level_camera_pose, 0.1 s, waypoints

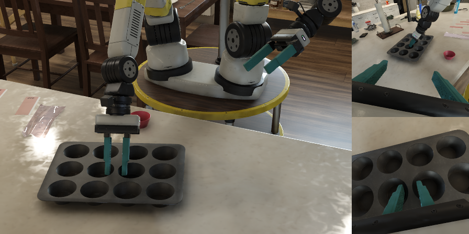R -156 795 1129, -3 83 -56, -100 0 5, 32. L 226 600 1346, -75 47 -46, -33 34 88, 110. Camera 824, 0 49 87, 100 0 0
R461699532497583444400500505032 L557650586425547454467534588110

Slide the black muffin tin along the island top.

R466699532498582443400500504030 L556650586
